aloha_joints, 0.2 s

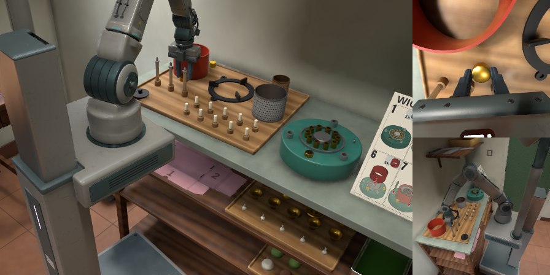R joints -22 37 2 109 -3 33 4, 504 201 60, 1 0 -100, 39 -92 0, 34. Torso joints 586. Base. Camera -450 -823 786, 59 55 -59, 71 -71 4
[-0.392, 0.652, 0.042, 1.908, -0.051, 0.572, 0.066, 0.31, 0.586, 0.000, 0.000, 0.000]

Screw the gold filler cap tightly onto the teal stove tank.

[-0.216, 0.602, 0.104, 1.975, -0.109, 0.558, -0.200, 0.22, 0.586, 0.000, 0.000, 0.000]
